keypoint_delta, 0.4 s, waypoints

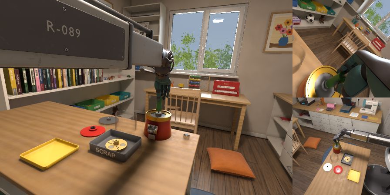R 71 183 742, 1 100 1, 17 -1 99, 19, tips 15 30 121, 21 63 123, 4 65 123, -12 58 120, -28 61 108. Base. Camera 380, 1 24 97, 100 -4 0

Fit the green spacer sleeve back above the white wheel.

R500514500503501514498501484t502513496i499492498m501495498r500500500l500500500 B500500500
